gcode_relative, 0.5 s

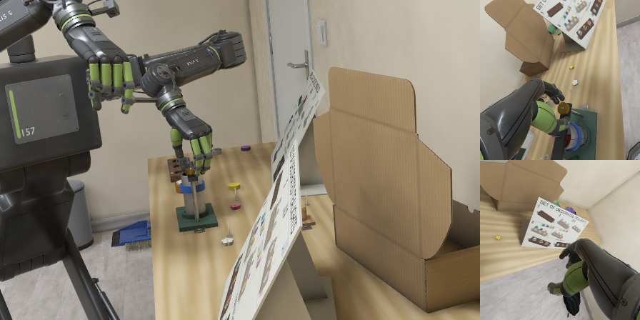R 583 -58 351, -1 -11 -99, 97 22 -3, 39, tips 15 10 125, 15 83 125, 6 44 74, -10 41 66, -22 39 59. L 408 203 142, 0 -1 -100, -99 -13 0, 36, tips 15 -21 124, 24 -73 125, 6 -73 125, -10 -41 66, -22 -39 59. Base. Camera 1622 -567 525, -77 58 -25, 62 78 -10

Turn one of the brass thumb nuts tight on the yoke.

T1 G91 G1 X0.4 Y-0.3 Z-0.3 A0.0 B0.0 C0.0 S39.0
T2 G91 G1 X-0.4 Y-0.8 Z-0.8 A0.0 B0.7 C58.8 S30.5
T2 M100 (thumb) 0.1 -4.4 0.0
T2 M100 (index) 0.0 4.8 0.0
T2 M100 (middle) 0.0 5.6 -0.3
